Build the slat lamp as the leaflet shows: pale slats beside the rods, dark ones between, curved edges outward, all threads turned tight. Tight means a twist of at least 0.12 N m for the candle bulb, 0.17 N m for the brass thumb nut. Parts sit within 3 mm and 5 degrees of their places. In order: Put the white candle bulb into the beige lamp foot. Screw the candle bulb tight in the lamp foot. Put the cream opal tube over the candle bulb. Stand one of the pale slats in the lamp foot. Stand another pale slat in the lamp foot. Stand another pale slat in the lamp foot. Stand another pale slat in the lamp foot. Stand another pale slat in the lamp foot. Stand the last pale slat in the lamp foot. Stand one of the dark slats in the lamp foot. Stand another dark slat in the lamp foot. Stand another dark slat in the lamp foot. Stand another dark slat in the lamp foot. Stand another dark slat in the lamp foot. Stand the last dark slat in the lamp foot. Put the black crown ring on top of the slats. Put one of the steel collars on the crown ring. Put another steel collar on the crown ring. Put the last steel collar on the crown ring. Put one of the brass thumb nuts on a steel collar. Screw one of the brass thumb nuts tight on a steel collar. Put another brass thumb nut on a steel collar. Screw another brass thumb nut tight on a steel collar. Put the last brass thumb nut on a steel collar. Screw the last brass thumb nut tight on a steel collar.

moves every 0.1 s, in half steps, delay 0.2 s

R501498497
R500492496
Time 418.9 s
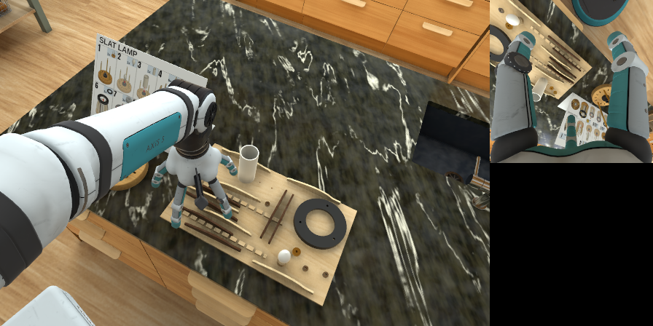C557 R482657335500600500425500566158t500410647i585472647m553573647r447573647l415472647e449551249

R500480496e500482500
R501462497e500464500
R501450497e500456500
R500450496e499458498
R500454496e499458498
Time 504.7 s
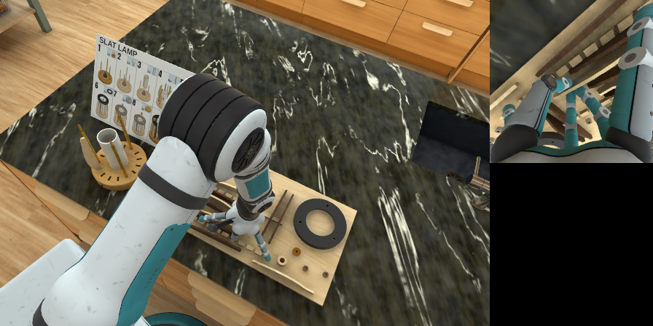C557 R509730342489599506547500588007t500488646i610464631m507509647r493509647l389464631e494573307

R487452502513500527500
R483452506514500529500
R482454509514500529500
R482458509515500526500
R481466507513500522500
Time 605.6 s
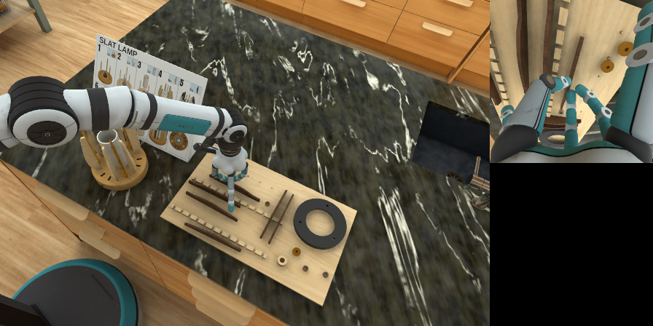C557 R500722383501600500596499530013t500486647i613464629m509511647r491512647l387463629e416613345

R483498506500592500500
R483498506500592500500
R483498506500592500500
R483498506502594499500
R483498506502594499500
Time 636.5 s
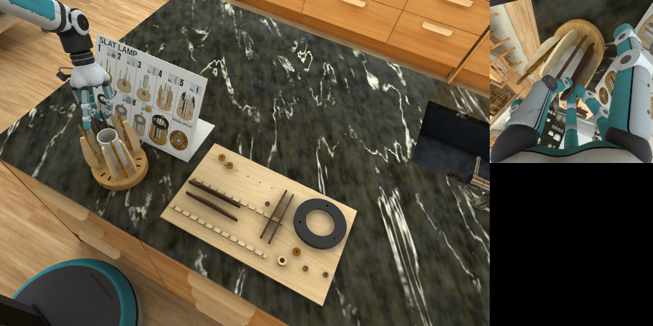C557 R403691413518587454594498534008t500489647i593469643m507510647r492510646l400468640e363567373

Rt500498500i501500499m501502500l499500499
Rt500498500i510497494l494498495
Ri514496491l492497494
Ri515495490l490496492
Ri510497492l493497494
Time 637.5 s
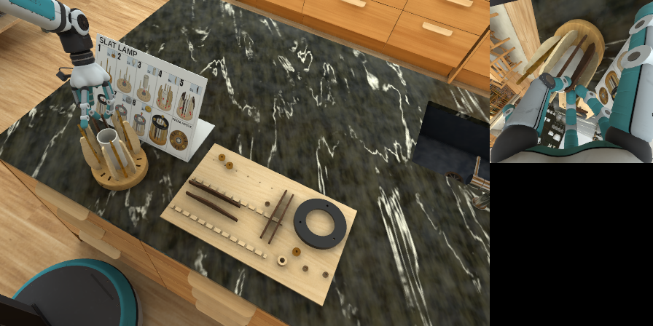C557 R403691413518587454594498534013t500486646i612464630m509512647r491511646l390464632e363567373

R498482501513500504500i502499498
R497468504522500509500
R496460504531500513500l496499496
R496460506537500515500i501500499
R498460505538502514500
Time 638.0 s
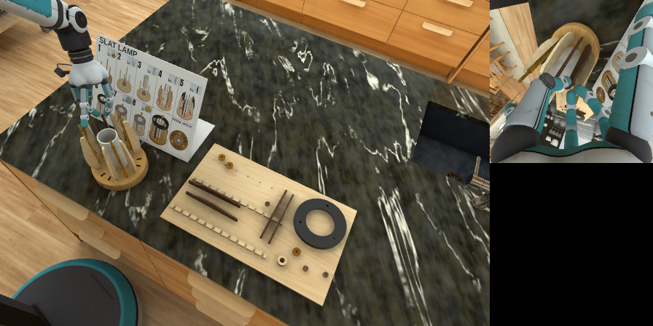C557 R402687415514592464594499533013t500486646i612463630m509512647r491512646l391464632e362559366

R496462506538502512500l497499498
R497462508533500512500
R496466506525500510500i502499498l497499497
R499478503514500506500
hold
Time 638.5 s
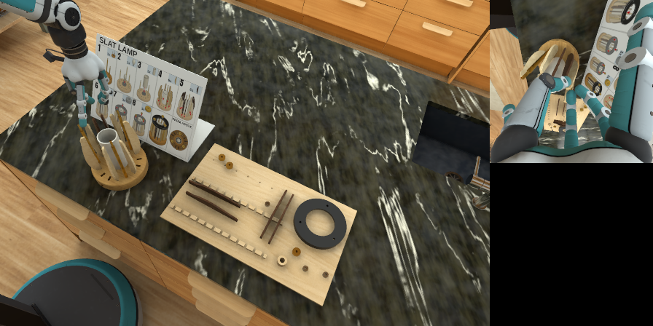C557 R401678418504600494595498532013t500486646i611464631m508512647r491512646l389464631e361550354

Ri501500499
hold
hold
B501495500
B503487500
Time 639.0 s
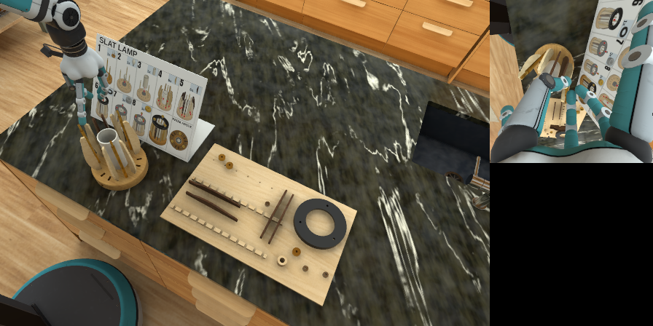C557 R401675419501600500595499532013t500486646i613463629m508512647r491512646l387463629e361548351

B505478500
B507469500
B509461500
B511454500
B513448500
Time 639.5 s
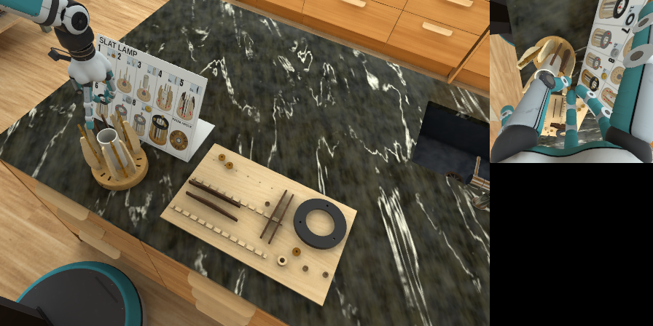C557 R411675414501600500595499532013t500486646i613463629m508512647r491512646l387463629e373548344

B514442500
B515437500
B516434500
B516433500
B516432500
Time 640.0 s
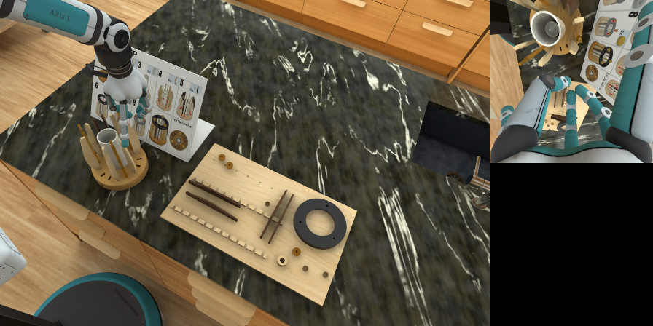C557 R435675401501600500595499532013t500486646i613463629m508512647r491512646l387463629e395548333

B516432500
B516434500
B515438499
B514442499
B512447500
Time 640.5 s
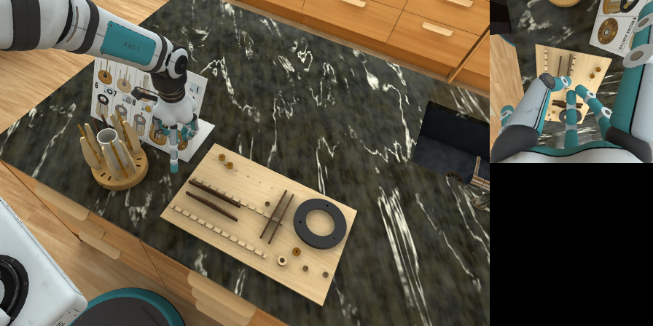C557 R468675383501600500595499532013t500486646i613463629m508512647r491512646l387463629e428548315

B511454500
B509461500
B507469500
B505478500
B503487500
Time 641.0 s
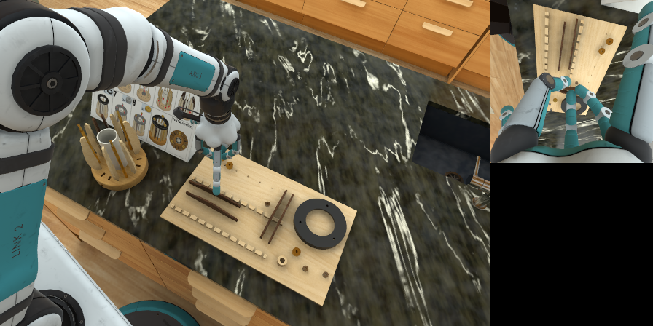C557 R495675369501600500595499532013t500486646i613463629m508512647r491512646l387463629e455548301

hold
hold
hold
hold
hold
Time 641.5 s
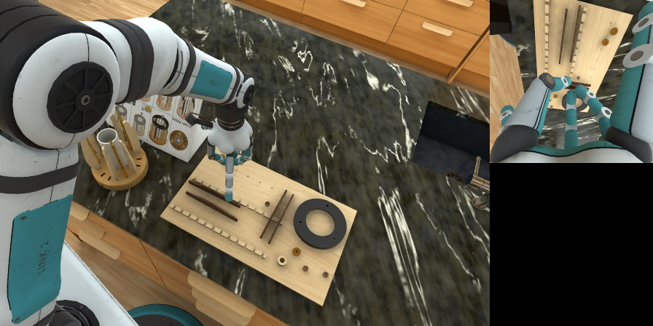C557 R499675367501600500595499532013t500486646i613463629m508512647r491512646l387463629e458548299

hold
hold
hold
R503528487500490500500
R507560479500478500500
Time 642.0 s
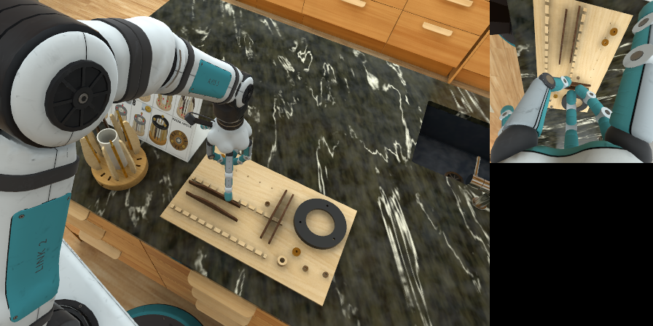C557 R499675367501600500595499532013t500486646i613463629m508512647r491512646l387463629e458548299

R512586471500466500500
R515594468500456500500
R513600464500448500500
R512602465502444499500
R512600465502448499500
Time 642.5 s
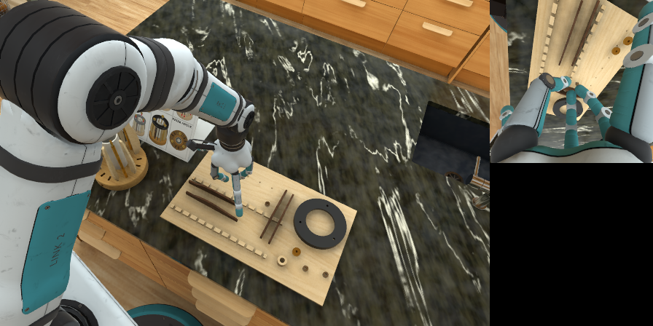C557 R501692362501600500584500554013t500486646i613463629m509512647r491512646l387463629e464554305

R512594467502454499500
R511580472500466500500
R509562478500478500500
R504532487502488499500
hold
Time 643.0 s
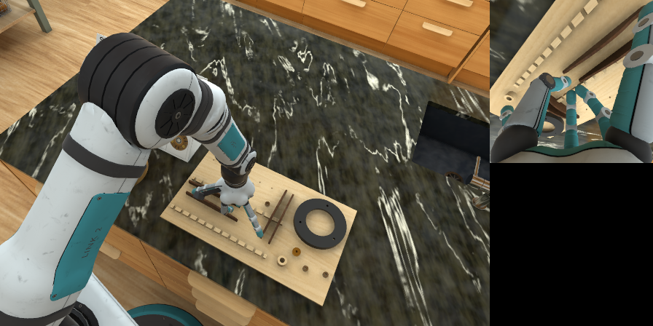C557 R504720354500600500552500586013t500486646i613463629m509512647r491512646l387463629e476569314

R498498496
hold
hold
hold
R501498497
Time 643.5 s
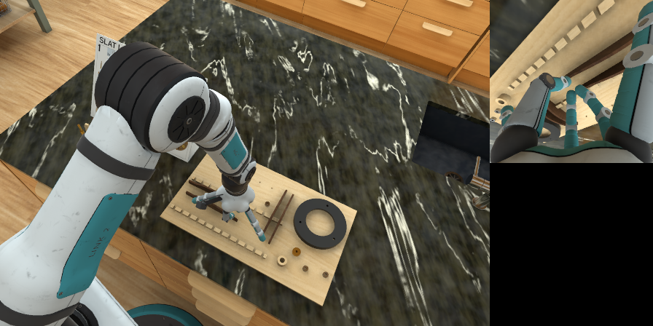C557 R505723353501600501549499587013t500486646i613463629m509512647r491512646l387463629e476570314

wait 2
R492512502498500501500
R482526505
R482534505499498503500
R488532504
R496528500
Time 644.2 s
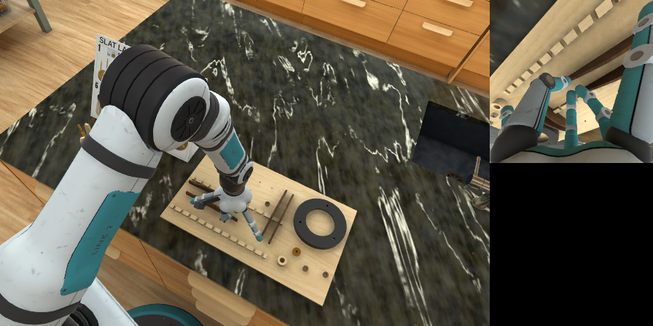C557 R502728354500600500548500588013t500486646i613463629m509512647r491512646l387463629e476573318

R498520496
R498512496
R499506498
hold
hold
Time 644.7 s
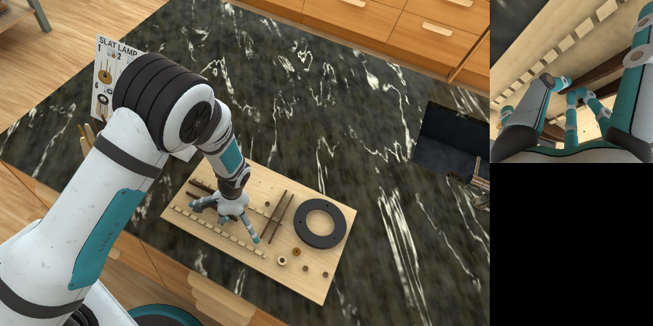C557 R501733355499600500548500588013t500486646i613463629m509512647r491512646l387463629e477578320

R501498497t500501500m499498499r501499500
Rt500505500m497495499r503497500
Rm497495500
Rt500505500m497496500r503496500
Rt500499500m500500499r503496500
Rm500501499r503495499
Rt500503499i499500501m498498499r501499499l501500501
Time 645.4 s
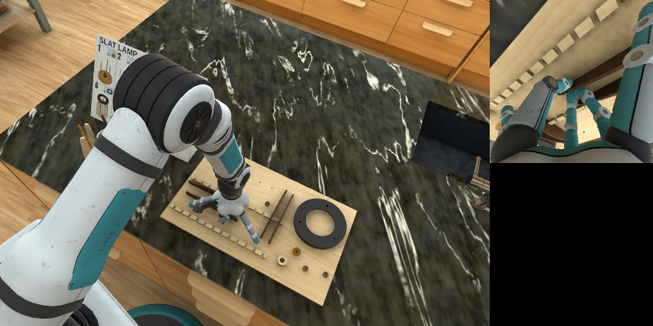C557 R501733355500600500548500588007t500490647i613463629m507509648r493510647l387463629e477578320

Ri498501502m497497499l502501502
Ri497501502
R501500497i498500501l502501502
R501502497i498500501
R501498497l502500501
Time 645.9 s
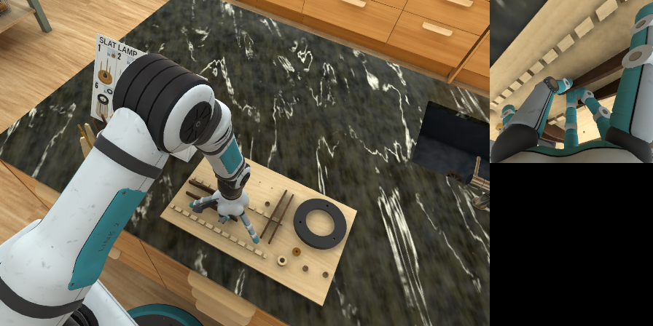C557 R501733355499600500548500588006t500490648i610464631m507509647r493509647l389464631e478578320

R501490497501500502500
R499480498503500505500
R496470497504500509500
R495460498506500513500
R492450502510500515500
